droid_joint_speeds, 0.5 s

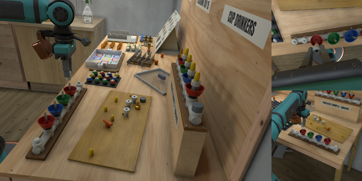R joints -15 -20 112 0 88 -169, 438 102 150, 0 0 -100, 6 -100 0, 24. Camera 729 -625 496, -3 88 -48, 100 6 6

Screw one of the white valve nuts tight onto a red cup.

[0.00, 0.00, 0.13, 0.00, -0.13, -0.02, 0.83]
